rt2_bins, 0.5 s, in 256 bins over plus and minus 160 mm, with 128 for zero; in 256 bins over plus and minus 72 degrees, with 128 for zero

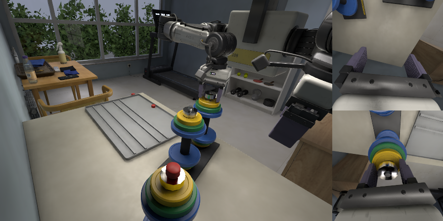R 481 82 245, 0 0 -100, 34 -94 0, 54. L 607 348 308, 2 -17 -99, -99 -14 0, 94. Base. Camera 977 397 479, -59 -65 -48, -76 65 6

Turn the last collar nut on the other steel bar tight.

0 127 128 127 128 128 200 216 128 128 128 128 128 128 0 128 128 128
